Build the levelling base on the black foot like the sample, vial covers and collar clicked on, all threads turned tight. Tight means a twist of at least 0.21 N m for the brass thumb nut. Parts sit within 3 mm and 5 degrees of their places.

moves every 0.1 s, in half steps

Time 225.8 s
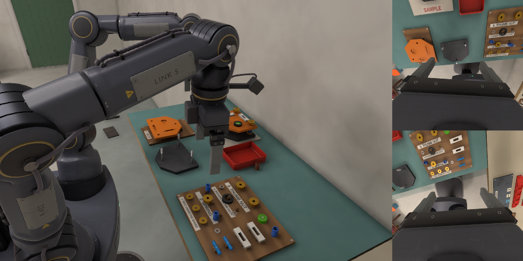C533 R508588363500600500523500403110e447544317 L498600458500600500522500403110e420545461

R498498500 L498498500
B501504503
B503515509
L498500502 B506530518
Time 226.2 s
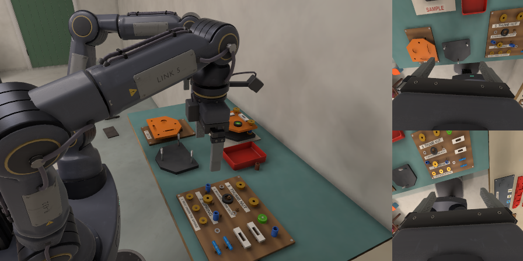C533 R509588367500600500524500403110e448544319 L497600463500600501524501403110e419545464

B509544526
B511555532
B511559535
B511561536
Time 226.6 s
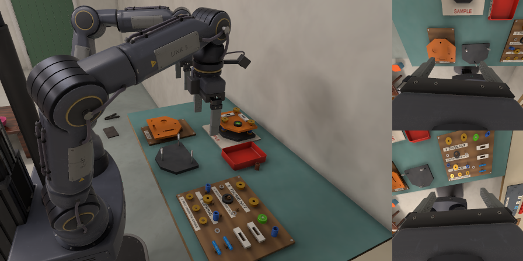C533 R508588402500600500533500406110e452544345 L488600495500600500533500406110e411545486

B510557534
B509549529
R498500496 B507537522
B505523514
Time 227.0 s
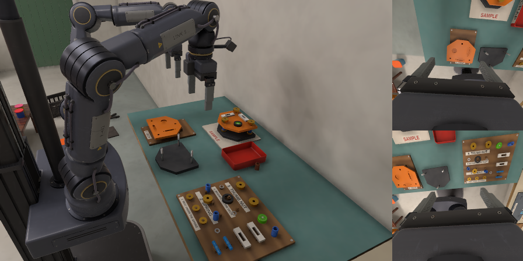C533 R505588429500600499540500408110e453544370 L477600521500600500540500408110e401545507

hold
hold
hold
hold
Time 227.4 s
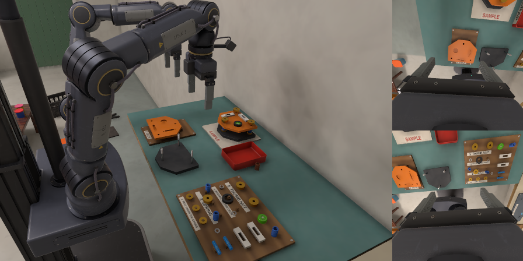C533 R505588429500600500540500408110e453544373 L477600521500600500540500408110e400545510

hold
hold
hold
R496510494500500500460 L488498500
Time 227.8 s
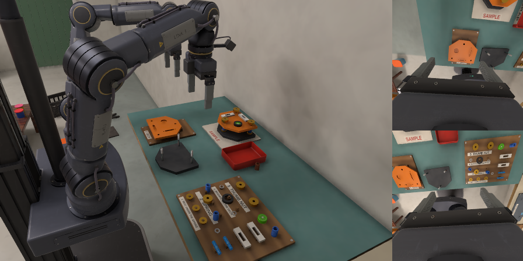C533 R505588430500600500540500409110e453544373 L477600522500600500540500408110e400545510

R494526488500500500460 L474498503
R493552478500500500460 L450498508500498500500
R491574470 L428498511500496500500
R489592462 L407498515500496500500
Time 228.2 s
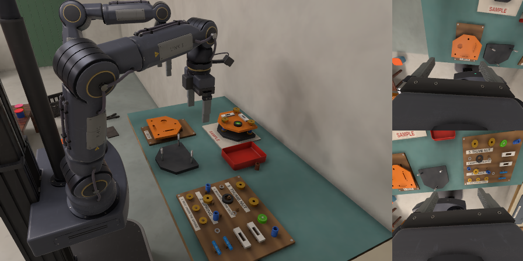C533 R504600425500600500541500409090e450544369 L466600524500600500542500409110e391544509

R487600458500500500460 L397498516500496500500
R488604456500500500460 L395500518500496500500
R490606456500500500465 L393500518500496500500
R489602458 L395498518500496502500
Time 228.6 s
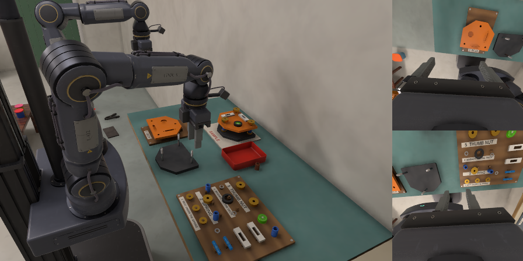C533 R502622417499600500541500409034e446544365 L445600527501600500544500410110e372544505

R489604458 L393498518500496502500
R490604456 L393498518500496500500
R488606456 L391498518500496500500
R489596460 L393498518500496502500
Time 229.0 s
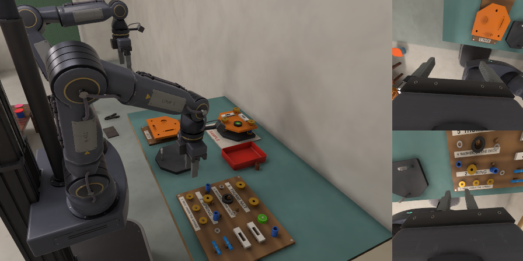C533 R499644408499600500541500409034e448544365 L423600532500600500547500412110e354548499

R491584466 L397498516500496502500
R495560478 L405498515502496502500
R496542488 L415498515502496500500
R498518496 L440500510
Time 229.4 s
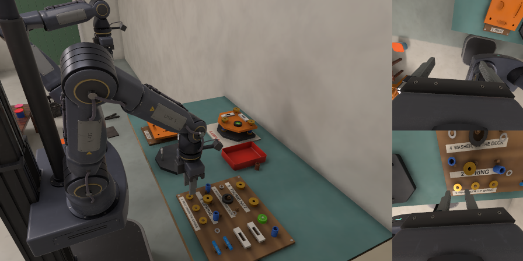C533 R499655404499600500541500409034e452545367 L404600535500600500549500413110e342553491

R498506498 L462500507
hold
L494498500
hold
hold
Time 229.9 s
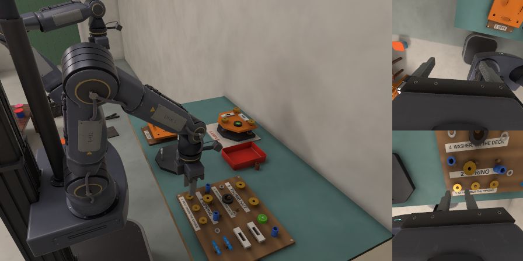C533 R498656404499600500541500409034e453545367 L401600535500600500549500413110e339554489

R500508500 L500500500
R500518502
R500530500
R500534500
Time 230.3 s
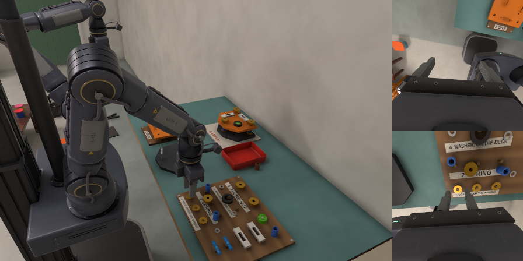C533 R499659404499600500541500409034e456546368 L401600535500600500549500413110e339554489

R500530500
R500520500
hold
R498502498
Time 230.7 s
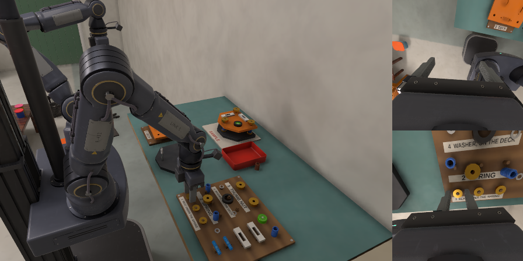C533 R499664404499600500541500409034e459547370 L401600535500600500549500413110e339554489

hold
hold
R500498500500500500484
hold
hold
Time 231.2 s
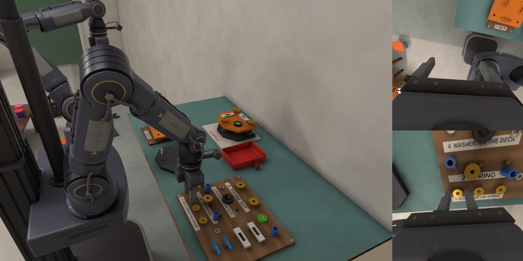C533 R499664404499600500541500409033e459547370 L401600535500600500549500413110e339554489

hold
hold
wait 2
R498500498500500498494
hold
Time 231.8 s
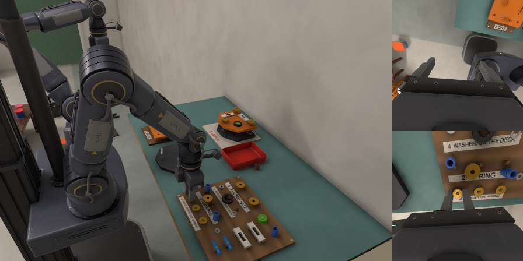C533 R499664404500600500541500409023e459547370 L401600535500600500549500413110e339554489

hold
R500500500
R500498500
R500488500
R500474502
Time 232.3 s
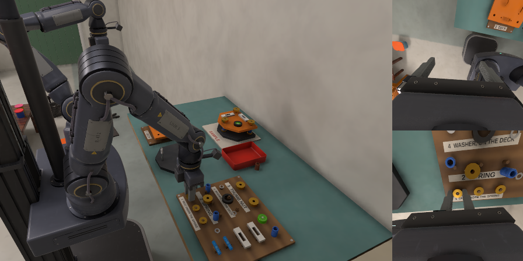C533 R499663404500600500541500409023e458547369 L401600535500600500549500413110e339554489

R498452510
R493436526
R488436558
R485446586500502502500
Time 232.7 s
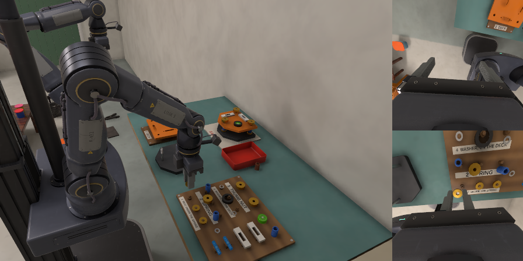C533 R498652410501600500540499409023e452545368 L401600535500600500549500413110e339554489

R480460603
R480466611
R478474613502502500500
R478476615
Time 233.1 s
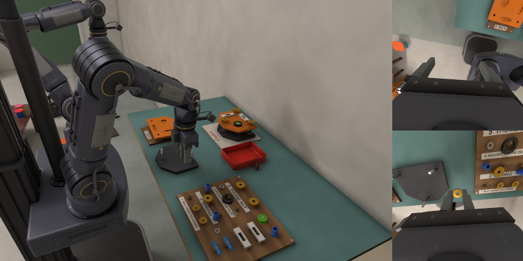C533 R494644432500600499539500408023e458545376 L401600535500600500549500413110e339554489

R478480611
R480482613
R480484613500502500500
R478484611
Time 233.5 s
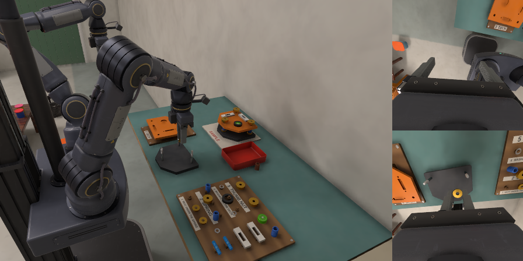C533 R490641455500600499538499408023e465547390 L401600536500600500549500413110e339554489

R478484607
R483488591
R488498562
R493508534
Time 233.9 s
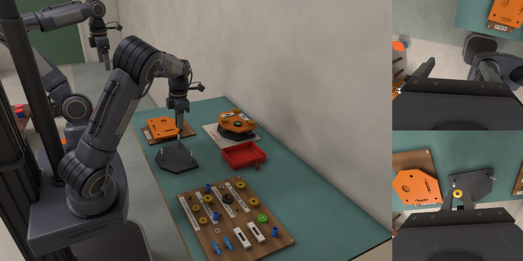C533 R486639474500600499538499407023e467551405 L401600536500600500549500413110e339554489

R498508512
R500504500502502500500
hold
hold
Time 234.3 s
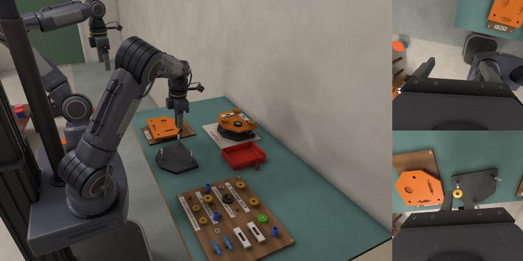C533 R486640476500600500537500407023e468551406 L401600536500600500549500413110e339554489

R498498498
hold
hold
R498496496
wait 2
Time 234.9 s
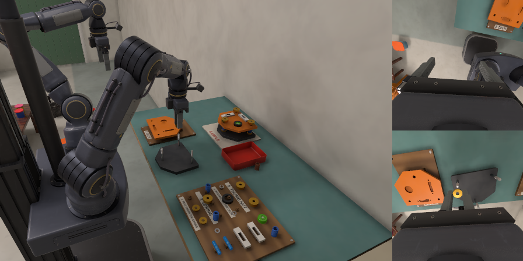C533 R486640476500600500537500407023e468551406 L401600536500600500549500413110e339554489

hold
R500512498
R500526500
R500540500
R500542498
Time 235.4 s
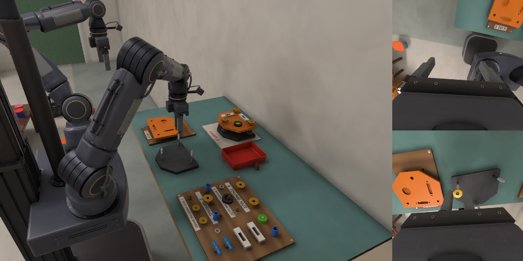C533 R486645476499600500537500407023e469552408 L401600536500600500549500413110e339554489

R500534496
R500526498
R498524498
R498530498
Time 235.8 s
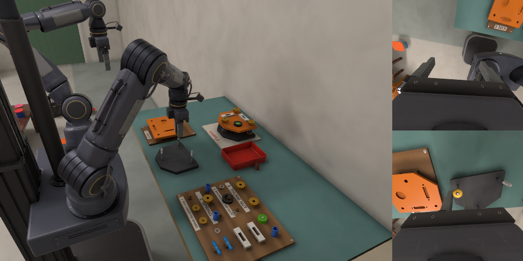C533 R486651476500600500537500407023e470554410 L401600536500600500549500413110e339554489

R498536498
R500540498e516514513
R500540498e516516513
R500544498
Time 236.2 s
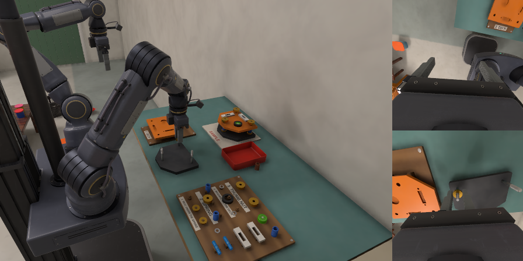C533 R486659476500600500537500407023e473556412 L401600536500600500549500413110e339554489

R500534498
R498520498
R498510498
R498502498500500500510
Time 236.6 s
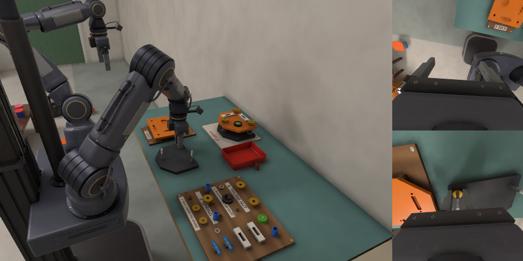C533 R486664476500600500537500407023e474558415 L401600536500600500549500413110e339554489

R500498498500500500508
hold
hold
hold
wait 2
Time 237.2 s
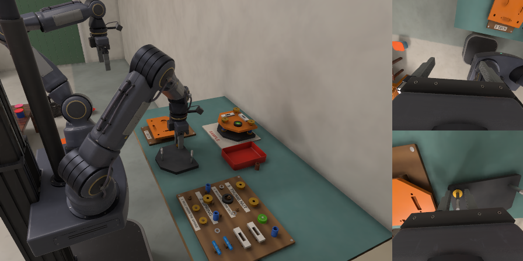C533 R486664476500600500537500407033e474558415 L401600536500600500549500413110e339554489

hold
hold
hold
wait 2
R498486498
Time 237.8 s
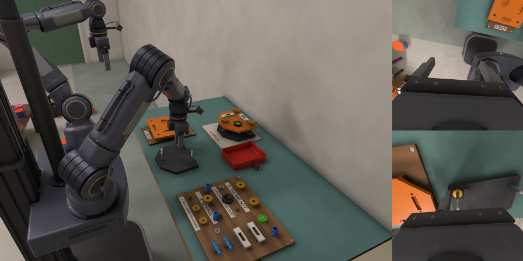C533 R486664476500600500537500407031e474558415 L401600536500600500549500413110e339554489

R498470498502500498500
R498444498
R500426496
R500416492
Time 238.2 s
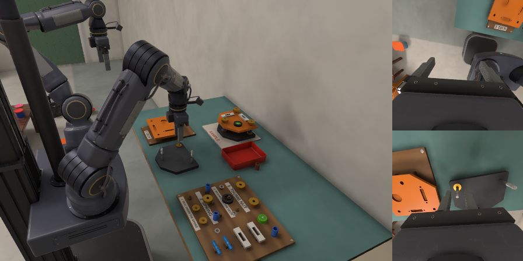C533 R486652476500600501537500407031e471555410 L401600536500600500549500413110e339554489

R503424478500500500503
R512454442
R521486405
R524504385
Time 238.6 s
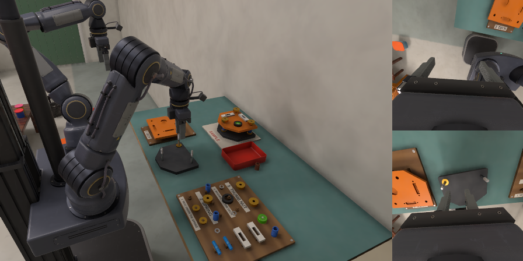C533 R489644462501600501537500407034e467550398 L401600536500600500549500413110e339554489

R524504383
R524502381
R524502383
R524504383
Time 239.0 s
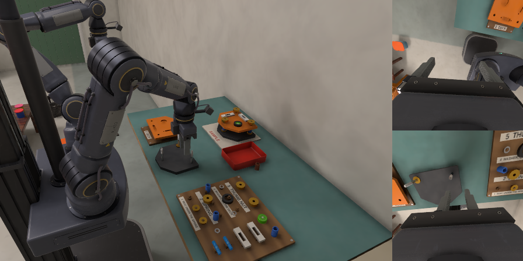C533 R494645438500600501537501407034e462546381 L401600536500600500549500413110e339554489

R524508383
R524512387
R524516387
R524522385
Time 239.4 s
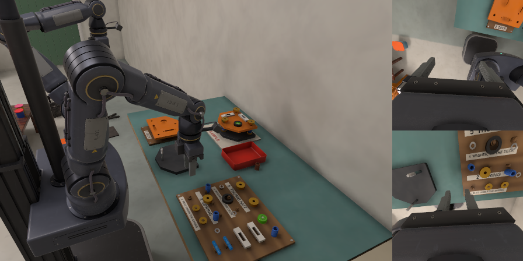C533 R499648415500600501537501407034e454545370 L401600535500600500549500413110e339554489

R522524387
R522524393
R519522407
R514524436
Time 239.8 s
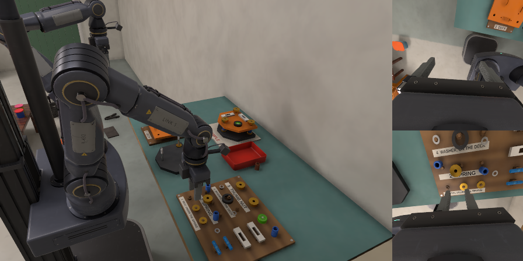C533 R503653395500600501537501407034e450545365 L401600535500600500549500413110e339554489

R507522464
R502514488
hold
hold
hold
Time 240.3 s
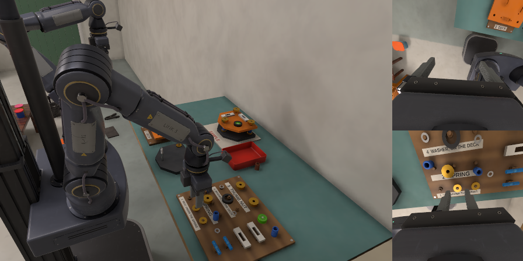C533 R504656392500600501537500407034e451546365 L401600535500600500549500413110e339554489

hold
hold
R500500502
hold
hold
R500500500
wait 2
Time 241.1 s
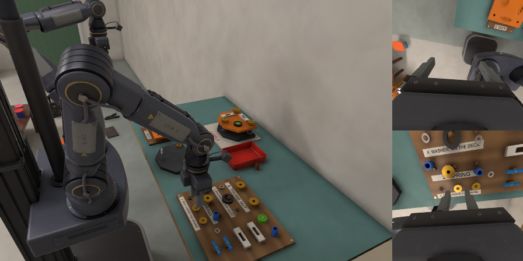C533 R504656392500600500537500407034e452546365 L401600535500600500549500413110e339554489

R500508498
R500518498
R498528498
R498532500
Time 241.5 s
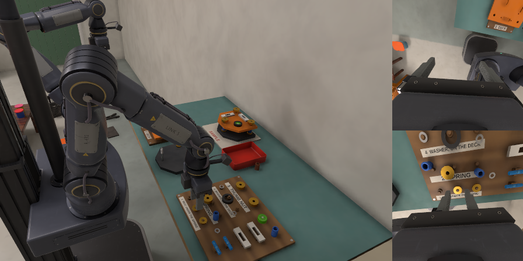C533 R504659392500600500537500407034e454546366 L401600535500600500549500413110e339554489

R498528500
R500520498
hold
R500502500
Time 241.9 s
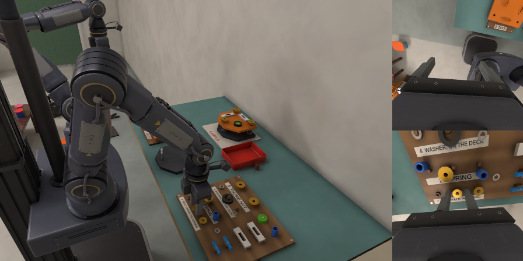C533 R504664392500600500537500407034e457547367 L401600535500600500549500413110e339554489

hold
hold
R500500500500500500484
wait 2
R498498500
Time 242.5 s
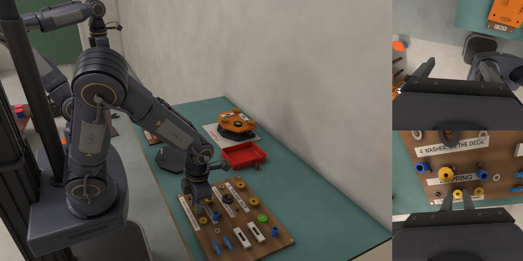C533 R504664392500600500537500407023e458547367 L401600535500600500549500413110e339554489

hold
hold
R500500500500500500494
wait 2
R498498498
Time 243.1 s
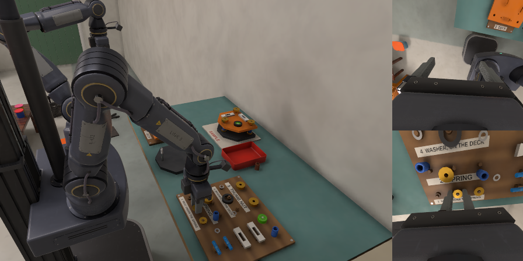C533 R504664392500600500537500407023e458547367 L401600535500600500549500413110e339554489

hold
hold
R500490500
R498476502
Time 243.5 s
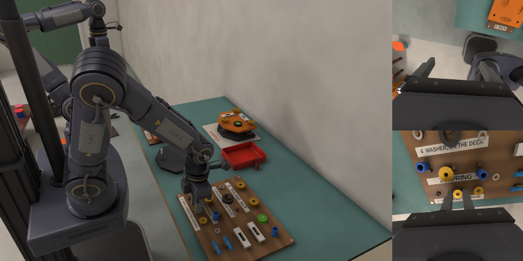C533 R504663392500600500537500407023e457547367 L401600535500600500549500413110e339554489

R496456508
R489442518
R474444543
R459456573
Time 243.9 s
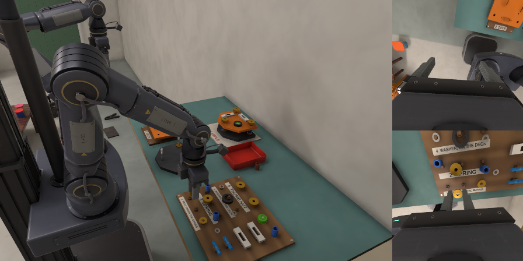C533 R501652398501600500537500407023e449545365 L401600535500600500549500413110e339554489

R449468588
R447474594
R447476592
R447478592
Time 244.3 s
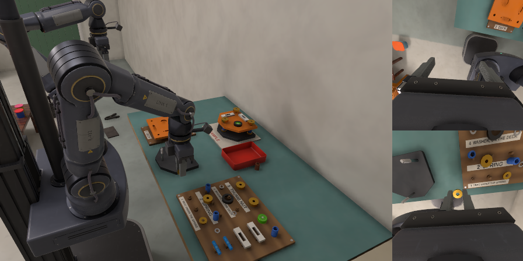C533 R490647418501600500537500407023e449544367 L401600535500600500549500413110e339554489

R449476594500502500500
R447476596
R447476594
R449476592
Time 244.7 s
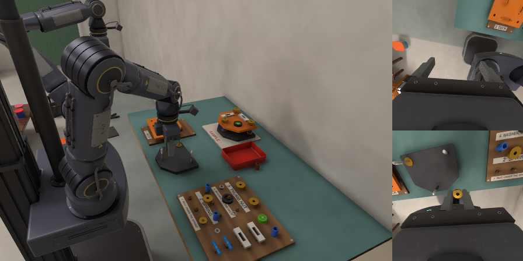C533 R479642437501600499536499407023e453544374 L401600535500600500549500413110e339554489

R453478584502502502500
R457482573
R470494551
R485506525
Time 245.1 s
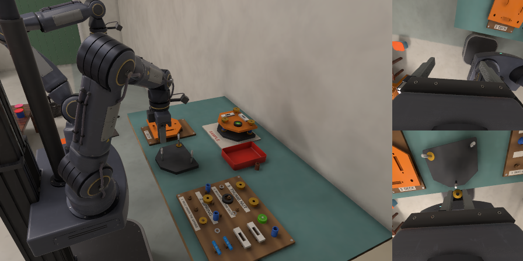C533 R472639451500600500536500407023e456544382 L401600536500600500549500413110e339554489

R494508510
R498504502
hold
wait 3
R500498496
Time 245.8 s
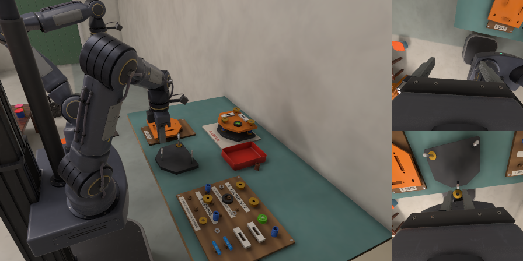C533 R471640451500600500536500407023e457544384 L401600536500600500549500413110e339554489

hold
R500500496
hold
hold
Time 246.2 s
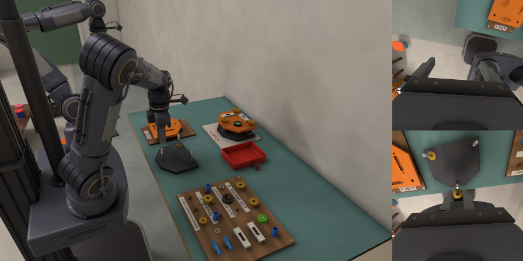C533 R472640451500600500536500407023e457544384 L401600536500600500549500413110e339554489

R498512498
R498526500
R498536500
R500540500e521506517
